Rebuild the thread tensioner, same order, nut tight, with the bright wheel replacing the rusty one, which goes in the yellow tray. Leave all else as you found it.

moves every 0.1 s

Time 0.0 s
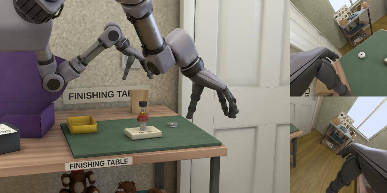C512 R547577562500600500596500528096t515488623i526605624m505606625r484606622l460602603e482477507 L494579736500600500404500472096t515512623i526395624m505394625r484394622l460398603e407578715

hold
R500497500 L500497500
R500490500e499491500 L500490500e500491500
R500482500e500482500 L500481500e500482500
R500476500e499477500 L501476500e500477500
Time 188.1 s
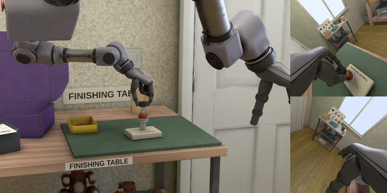C512 R576564499500600500596500527096t515488623i526605624m505606625r484606622l460602603e511464443 L500595680503600501400503499013t519473625i522434625m505455563r488458556l472460551e394542672

hold
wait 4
Lt497481494i499516494
hold
hold
L501502502500506500500
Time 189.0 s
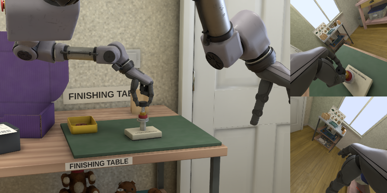C512 R576564499500600500596500527096t515488623i526605624m505606625r484606622l460602603e511464443 L500595679503600500400503506013t517473624i522435625m505455563r488457555l472459551e394540674

L501502502500512500500t496480494
L501502503501514500500
L502502502500514500500
L502501503500509500500
hold
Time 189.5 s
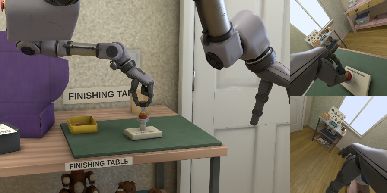C512 R576564499500600500596500527096t515488623i526605624m505606625r484606622l460602603e511464443 L501595678502600499403502526013t518473624i522436625m505455563r488457555l472459551e396536679

hold
Lt493480494
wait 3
Lt496490498i500508498
Lt501500500i500501500
L501502503501499500500t500501500i500499500
L501502503500498500500
Lt498500500i500499500
L501499502500499500500t498500500i500499500
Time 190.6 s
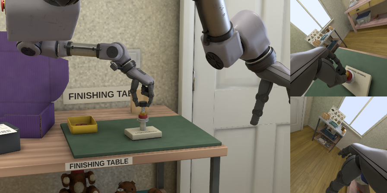C512 R576564499500600500596500527096t515488623i526605624m505606625r484606622l460602603e511464443 L501595679502600499403502524016t520476625i522434625m505455563r488457555l472459551e397537678

L500493500500498500500t498504500i500495500m500500501r500500501
L500486500500494500500t497508499i501490500m500501505r500502505l500501504
L499481500501481500500t496512499i501488500m500502507r500501505l501503505
L498478499500468500500t497512500i501488501m500502508r500501505l501502506
L497477497500460500500t499511500i501489500m500500506r500501505l500501505
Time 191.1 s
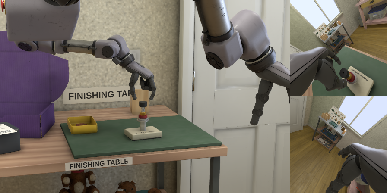C512 R576564499500600500596500527096t515488623i526605624m505606625r484606622l460602603e511464443 L500588679502600500400502498034t515488624i523421625m505457569r488458560l473462555e394533680

L496477498500454499500t500508500i501491500m500499504r500501505l500500504
L494480497500452499500r500501504
L492481497501453500500m500500502
L492482495501459501500m500500501
L491482495500468501500
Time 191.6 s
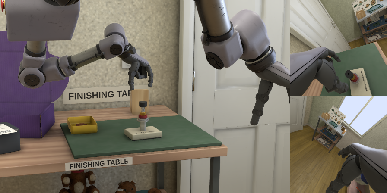C512 R576564499500600500596500527096t515488623i526605624m505606625r484606622l460602603e511464443 L497577678503600502433504426046t515496624i524412625m505457574r489460566l473462559e406564648

L491482496500476502500
L491482496500483502500
L492482495500489501500
L492484496500494501500
L494487497500496501500
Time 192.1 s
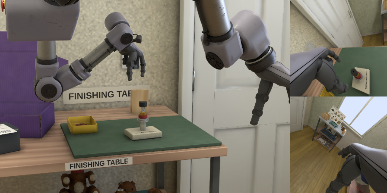C512 R576564499500600500596500527096t515488623i526605624m505606625r484606622l460602603e511464443 L493568676502600503457503410046t515496624i524412625m505456574r489460566l473462559e420571636

L496490498
L498495499500499501500
L499498499
hold
L500500500
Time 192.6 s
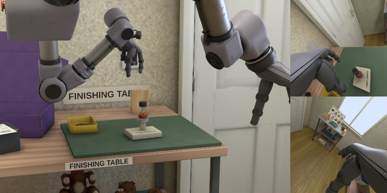C512 R576564499500600500596500527096t515488623i526605624m505606625r484606622l460602603e511464443 L491564675501600503460503409046t515496624i524412625m505456574r489460566l473462559e423571635

hold
hold
hold
hold
hold
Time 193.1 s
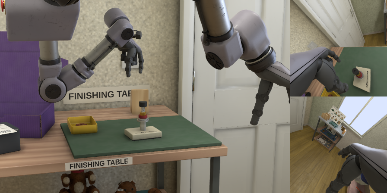C512 R576564499500600500596500527096t515488623i526605624m505606625r484606622l460602603e511464443 L491564675500600503459503409046t515496624i524412625m505456574r489460566l473462559e423571635

hold
hold
hold
hold
hold
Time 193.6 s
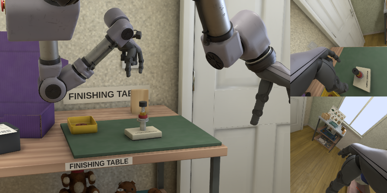C512 R576564499500600500596500527096t515488623i526605624m505606625r484606622l460602603e511464443 L491564675500600503459503409046t515496624i524412625m505456574r489460566l473462559e423571635

done
